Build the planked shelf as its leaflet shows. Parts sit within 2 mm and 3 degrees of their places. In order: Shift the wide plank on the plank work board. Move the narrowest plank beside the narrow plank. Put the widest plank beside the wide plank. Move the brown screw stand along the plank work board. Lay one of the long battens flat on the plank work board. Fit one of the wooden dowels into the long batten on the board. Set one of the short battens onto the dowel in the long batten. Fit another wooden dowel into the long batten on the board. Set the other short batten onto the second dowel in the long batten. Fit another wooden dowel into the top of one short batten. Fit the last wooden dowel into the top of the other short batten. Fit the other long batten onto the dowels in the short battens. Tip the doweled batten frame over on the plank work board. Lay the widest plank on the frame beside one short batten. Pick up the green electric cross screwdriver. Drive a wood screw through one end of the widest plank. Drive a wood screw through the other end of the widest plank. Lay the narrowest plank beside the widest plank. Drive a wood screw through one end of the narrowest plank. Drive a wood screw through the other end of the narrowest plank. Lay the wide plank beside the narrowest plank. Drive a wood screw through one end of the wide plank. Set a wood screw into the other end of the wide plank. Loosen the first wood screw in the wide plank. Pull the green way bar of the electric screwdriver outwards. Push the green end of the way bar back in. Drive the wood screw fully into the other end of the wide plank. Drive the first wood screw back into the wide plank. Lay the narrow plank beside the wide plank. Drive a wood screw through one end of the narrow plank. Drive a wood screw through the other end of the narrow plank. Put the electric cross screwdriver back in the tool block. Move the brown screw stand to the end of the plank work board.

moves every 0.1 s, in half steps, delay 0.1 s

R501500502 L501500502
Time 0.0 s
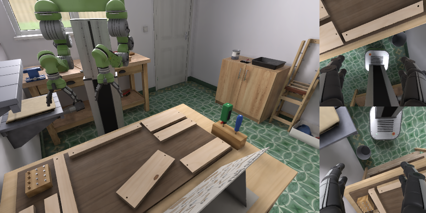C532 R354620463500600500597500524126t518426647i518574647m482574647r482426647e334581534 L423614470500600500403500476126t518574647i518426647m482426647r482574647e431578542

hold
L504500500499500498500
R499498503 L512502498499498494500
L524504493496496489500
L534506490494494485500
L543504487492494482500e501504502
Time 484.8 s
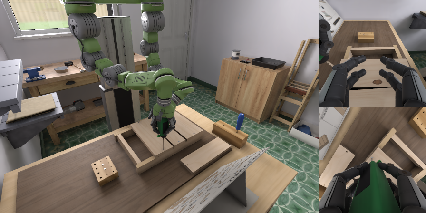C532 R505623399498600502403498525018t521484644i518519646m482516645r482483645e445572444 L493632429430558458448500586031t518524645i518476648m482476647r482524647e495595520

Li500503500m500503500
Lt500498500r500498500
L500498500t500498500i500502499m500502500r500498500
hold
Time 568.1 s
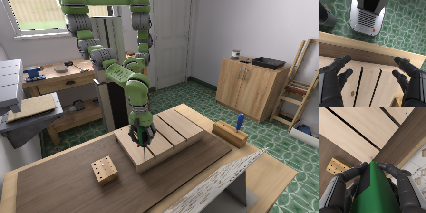C532 R483623382502600498596498472018t521484644i518518646m482516645r482483645e435552443 L469632482512598513566482573101t518558646i518441647m482442647r482558647e469581549

R496542505
R496544505
hold
hold
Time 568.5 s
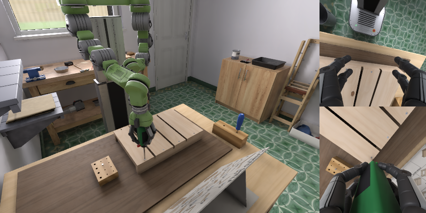C532 R483623382502600498596497473018t521484644i518518646m482516645r482483645e435552443 L469632482512598513566482573101t518558646i518441647m482442647r482558647e469581549

R496544505
hold
R496544505
R496546505
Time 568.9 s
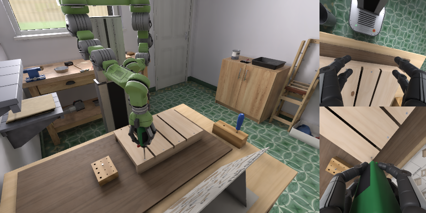C532 R483623382502600498596497473018t520484644i518518646m482516645r482483645e435552443 L469632482512598513566482573101t518558646i518441647m482442647r482558647e469581549

hold
hold
hold
hold
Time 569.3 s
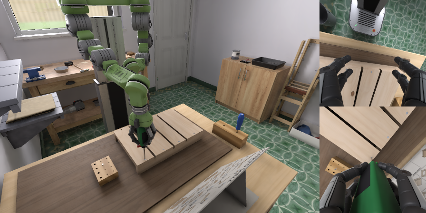C532 R483624382502600498596497473018t520484644i518518646m482516645r482483645e435552443 L469632482512598513566482573101t518558646i518441647m482442647r482558647e469581549

R496544505
hold
hold
hold
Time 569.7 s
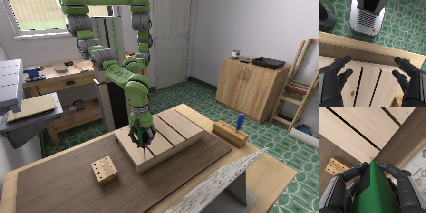C532 R483624382502600498596497473018t520484644i518518646m482516645r482483645e435553443 L469632482512598513566482573101t518558646i518441647m482442647r482558647e469581549

hold
R496544505
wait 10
R496526505
R496504505
R495482503
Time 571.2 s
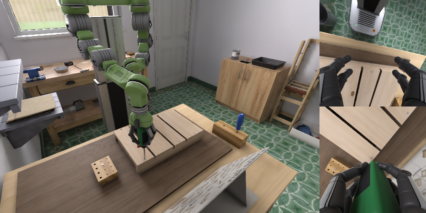C532 R483624382502600498596497473019t520484644i518519646m482516645r482483645e435553443 L469632482512598513566482573101t518558646i518441647m482442647r482558647e469581549

R488464502
R459464496499502498500
R423480491500502496500
R396498490500502496500
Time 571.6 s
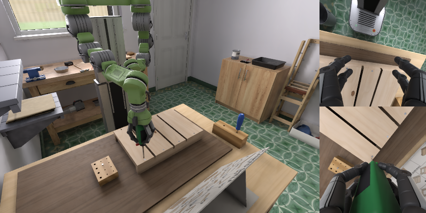C532 R480619381502600498596497472018t520484644i518518646m482516645r482483645e432554445 L469632481512598514566482573101t518558646i518441647m482442647r482558647e469581549

R386502489
R384504490
R386502494
R389504503
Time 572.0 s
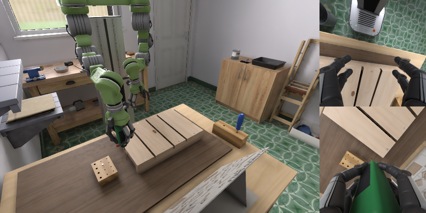C532 R458619379505600498595495471018t520484644i518518646m482516645r482483645e418561448 L469632481512598514566482573101t518558646i518441647m482442647r482558647e469581549

R395506509499500503500
R410512512
R431518512499500503500e470530517 Le499498498
R458524508
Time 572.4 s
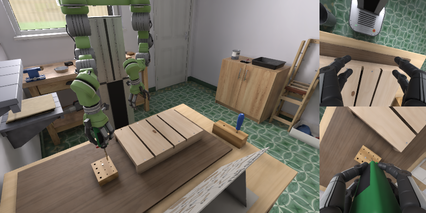C532 R437621380505600498596495471018t520484644i518518646m482516645r482483645e407567453 L469632481512598514566482573101t518558646i518441647m482442647r482558647e469581549

R481528504499500503500
R498516501
hold
R502496503
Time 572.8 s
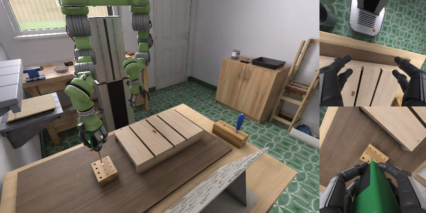C532 R431627380503600497596496471018t520484644i518518646m482516645r482483645e405571455 L469632481512598514566482573101t518558646i518441647m482442647r482558647e469580549

hold
R499498505
R500506504
R500514504500502500500
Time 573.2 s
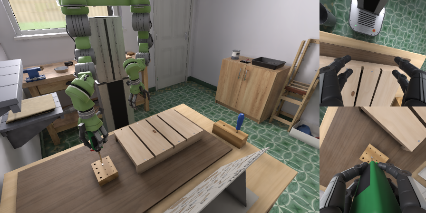C532 R431627380503600497596496471018t520484644i518518646m482516645r482483645e405571455 L469632481512598514566482573101t518558646i518441647m482442647r482558647e469580549

R502512503500512500500
R500508504500526500500
R499508505500534500500
R499508505500532500500
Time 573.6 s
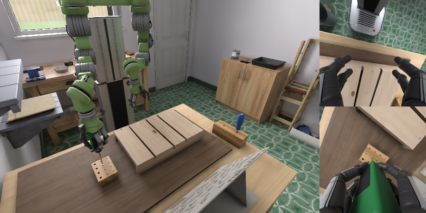C532 R431628380503600497593496463018t520484644i518518646m482516645r482483645e405571455 L469632481512598514566482573101t518558646i518441647m482442647r482558647e469580549

R500508504500522500500
hold
hold
hold
